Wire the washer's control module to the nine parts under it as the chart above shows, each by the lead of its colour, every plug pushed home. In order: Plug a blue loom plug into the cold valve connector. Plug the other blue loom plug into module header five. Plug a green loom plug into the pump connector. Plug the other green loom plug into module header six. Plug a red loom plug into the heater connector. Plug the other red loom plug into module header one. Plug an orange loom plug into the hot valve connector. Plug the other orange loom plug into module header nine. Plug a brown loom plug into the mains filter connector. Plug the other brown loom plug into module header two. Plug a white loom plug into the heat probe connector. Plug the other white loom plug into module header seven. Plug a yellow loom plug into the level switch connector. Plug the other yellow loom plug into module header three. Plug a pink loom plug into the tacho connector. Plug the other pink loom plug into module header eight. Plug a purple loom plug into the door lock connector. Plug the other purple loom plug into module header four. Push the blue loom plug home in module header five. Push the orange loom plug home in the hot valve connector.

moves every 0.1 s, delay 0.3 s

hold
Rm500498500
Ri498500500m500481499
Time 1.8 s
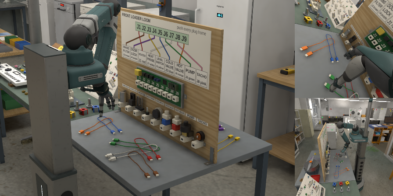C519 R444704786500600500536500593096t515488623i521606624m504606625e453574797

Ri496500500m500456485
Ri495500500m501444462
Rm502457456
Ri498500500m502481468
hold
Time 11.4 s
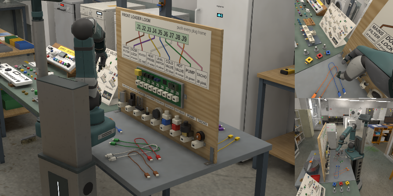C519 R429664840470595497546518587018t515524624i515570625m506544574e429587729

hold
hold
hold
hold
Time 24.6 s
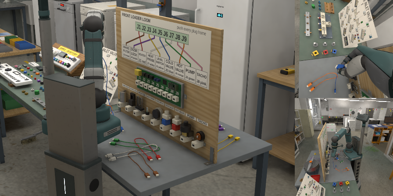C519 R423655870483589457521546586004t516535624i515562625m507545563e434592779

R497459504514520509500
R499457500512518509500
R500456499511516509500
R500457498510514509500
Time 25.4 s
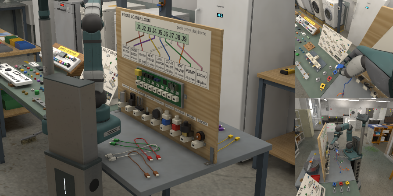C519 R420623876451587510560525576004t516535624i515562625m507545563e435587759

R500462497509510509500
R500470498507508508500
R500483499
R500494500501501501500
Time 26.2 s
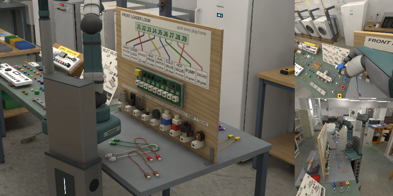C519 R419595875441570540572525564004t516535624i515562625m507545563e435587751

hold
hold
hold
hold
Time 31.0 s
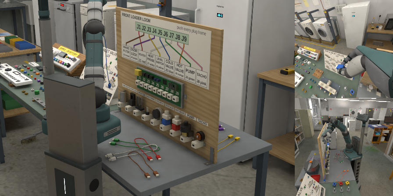C519 R420590909441570541574525563004t515535624i515562625m507545563e434600794

hold
hold
hold
hold
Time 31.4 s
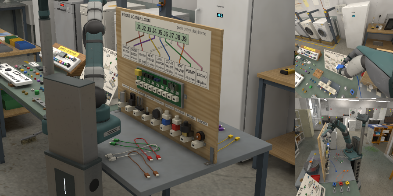C519 R420590909441570541574525563004t515534624i515562625m507545563e434600794

hold
hold
hold
hold
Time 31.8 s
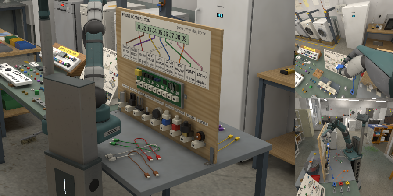C519 R420590909441570541574525563004t515534624i515562625m507545563e434600794

hold
hold
R491501493502499500500
R480502484504497501500
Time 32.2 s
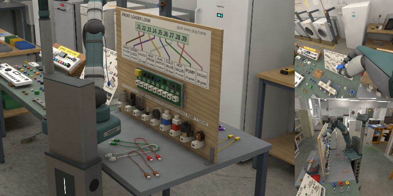C519 R420590909441570541574525563004t515534624i515562625m507545563e434600794

R469501473506496502500
R463502467508495503500
R460504463508494504500
R460505460508493504500
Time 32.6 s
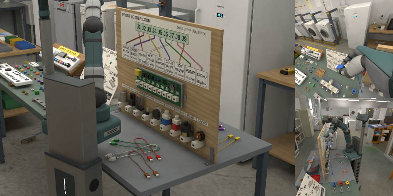C519 R414591905439567542571523566004t515534624i515562625m507545563e433596786

R461505458508493505500
R463506457508493506500
R466506457507493506500
R468505458507493505500
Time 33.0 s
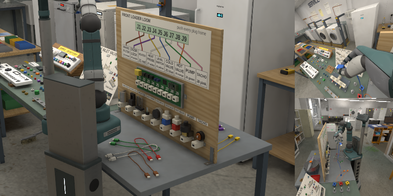C519 R399592891432559544565519574004t515534624i515562625m507545563e433588763

R475504465506494504500
R482503474504495504500
R490501486
hold
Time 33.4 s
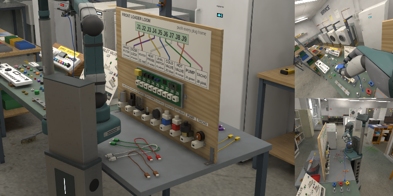C519 R383594871422546543554513583004t515534624i515562625m507545563e437587743

hold
hold
hold
hold
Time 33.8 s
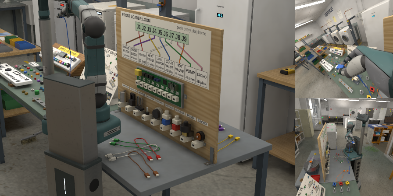C519 R379594866420543542551513585004t515534624i515562625m507545563e439587737

B497500495
B491500487
B483500477
B477501468
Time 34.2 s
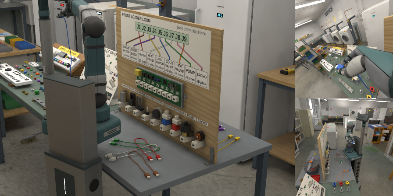C519 R379594866420543542551513585004t515534624i515562625m507545563e439587738

R500500499 B471501459
B465502452
B459502445
R500499499t503517494 B455502439
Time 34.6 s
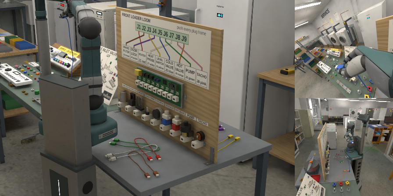C519 R384594863423543548558513581004t515534624i515562625m507545563e435587732

B451503434
B448504427
B445504424
R500500500 B442504423
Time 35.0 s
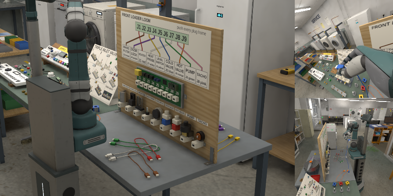C519 R394594855433543560571513570004t515534624i515562625m507545563e423587718

B441504421
B441505419
B441505418
R501500500500500500500 B442505422
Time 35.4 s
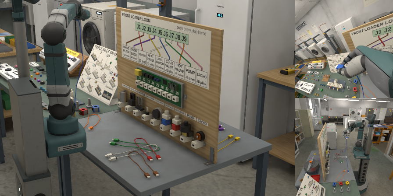C519 R406594842449543574585513551004t516534624i515562625m507545563e402587702

B444504425
B448504430
B450504432
B454503438
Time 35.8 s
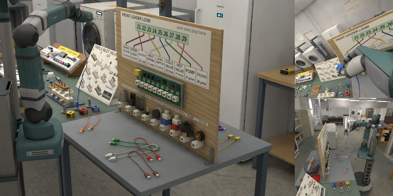C519 R415594826469543585595513529004t516534624i515562625m507545563e376587691

R499500500 B459503446
B464502452
B470502460
B477502469
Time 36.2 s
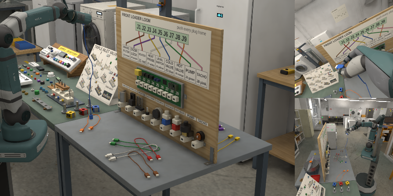C519 R418594811486543589599513509004t516534624i515562625m507545563e353587687

R501500500 B483501477
R501500501 B489501486
R500500501 B496501493
B500501491
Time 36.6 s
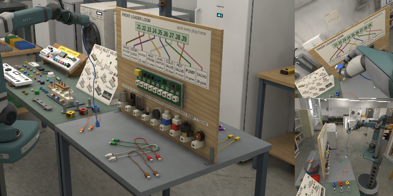C519 R418594803497543590599513497004t516534624i515562625m507545563e338587687

B501501480
B500501466
B500501455
R500500499 B501501447
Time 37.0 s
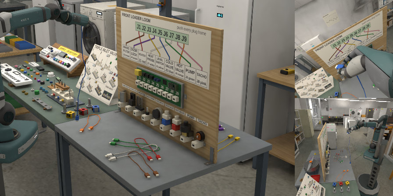C519 R419594801499543590599513495004t516534624i515562625m507545563e335587687

B501501439
R501500499 B501501431
B501501426
B501501424
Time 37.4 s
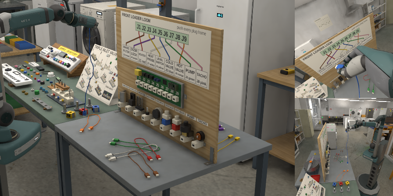C519 R433594787511543589597513482004t516534624i515562625m507545563e333587686

R501500499 B501501424
B501501425
B501501429
B501501434
